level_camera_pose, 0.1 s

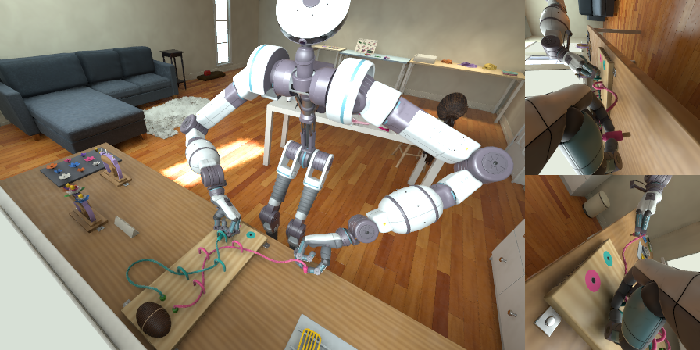R -120 789 653, -25 87 -43, 85 -1 -52, 0, tips 24 47 132, 27 70 134, 8 54 87. L 186 757 485, -46 57 -68, 83 1 -56, 3, tips 24 -39 134, 27 -71 136, 9 -55 82. Base. Camera 813, 3 59 81, 100 -5 0
R470697413475587457585499448000t500500500i500500500m500500500 L547689371454557432583501444003t500500500i500500500m500500500 B500500500

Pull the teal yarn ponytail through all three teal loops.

R473696417480593470583500444000t501507496i501493497m500500496 L547689371453557432583501444000t501496498i501505498
